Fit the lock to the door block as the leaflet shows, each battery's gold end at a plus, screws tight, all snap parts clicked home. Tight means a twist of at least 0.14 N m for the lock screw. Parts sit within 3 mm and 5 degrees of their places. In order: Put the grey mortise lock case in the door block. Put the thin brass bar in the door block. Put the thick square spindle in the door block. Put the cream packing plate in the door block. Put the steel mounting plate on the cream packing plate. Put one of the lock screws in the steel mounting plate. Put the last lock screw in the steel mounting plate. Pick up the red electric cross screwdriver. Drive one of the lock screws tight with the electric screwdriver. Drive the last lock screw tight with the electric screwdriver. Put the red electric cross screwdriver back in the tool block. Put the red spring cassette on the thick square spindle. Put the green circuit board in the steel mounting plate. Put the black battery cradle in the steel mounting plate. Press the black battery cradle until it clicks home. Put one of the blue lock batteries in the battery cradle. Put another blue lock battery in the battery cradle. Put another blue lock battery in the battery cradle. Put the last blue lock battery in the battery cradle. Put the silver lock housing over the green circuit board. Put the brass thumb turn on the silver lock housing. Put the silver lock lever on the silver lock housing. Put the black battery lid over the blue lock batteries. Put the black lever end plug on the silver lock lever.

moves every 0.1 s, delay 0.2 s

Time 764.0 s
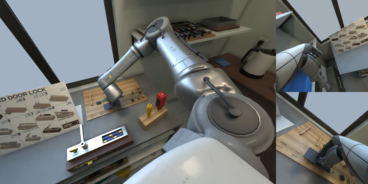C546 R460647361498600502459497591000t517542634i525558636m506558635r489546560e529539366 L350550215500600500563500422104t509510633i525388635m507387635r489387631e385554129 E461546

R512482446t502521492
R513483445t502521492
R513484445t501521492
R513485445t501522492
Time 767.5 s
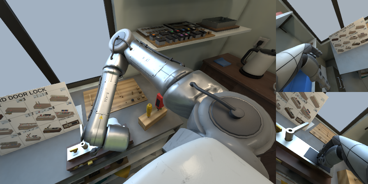C546 R471640307498600503457496590000t517542634i525559636m506559635r488547560e494546354 L350550216500600500563500422104t509510633i525388635m507387635r489387631e385554129 E461546

R501499499t502521492
Rt502521491i496488495
Rt502522491
Rt502522491
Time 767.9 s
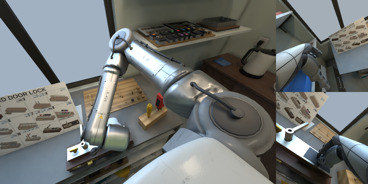C546 R471640307498600503457496590000t517542634i527558636m508558635r488547560e494546353 L350550216500600500563500422104t509510633i525388635m507387635r489387631e385554129 E461546

R500499499t502521491
R501499500t502521491
Rt502521491
Rt502522491
Rt502521491
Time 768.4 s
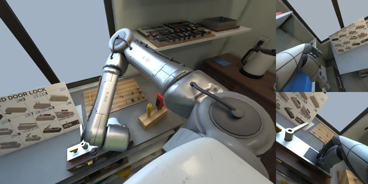C546 R471640307498600503457496590001t517541634i526559636m508559635r488547560e494546353 L350550216500600500563500422104t509510633i525388635m507387635r489387631e385554129 E461546

Rt502521491
Rt502521491
Rt502522491
Rt502522491
Rt502515495i498492497m499493497
Rt500504499i499498499m500498499
Rt500499500i500501500m500501500
hold
Ri500501500m500501500
Rt500500499m500501500
Rt500497500i500503500m500503500
Rt499493500i500507500m500506500r500498503
Rt499494500i500506499r500499505
Rt500498500m499504500r500499506
